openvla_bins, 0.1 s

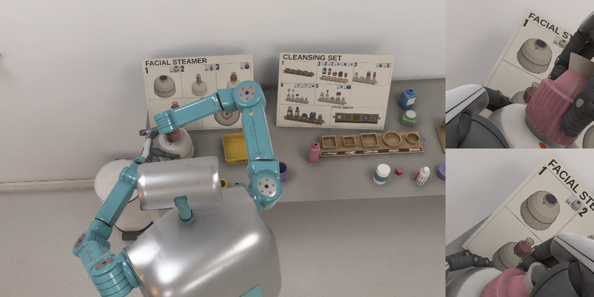R -190 -64 1801, 5 55 83, -2 -83 55, 54, tips 15 11 125, 22 81 126, 4 80 126. L -196 -20 1857, 86 -19 48, 45 74 -51, 96, tips 16 20 119, 22 -113 119, 5 -115 121. Base. Camera 1604, -5 -55 -83

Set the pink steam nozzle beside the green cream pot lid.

127 128 128 127 114 109 105 128 136 127 128 123 127 128 129 127 128 128 128 128 128 128 255 128 128 128 128 128 128 128 128 128 128 128 128
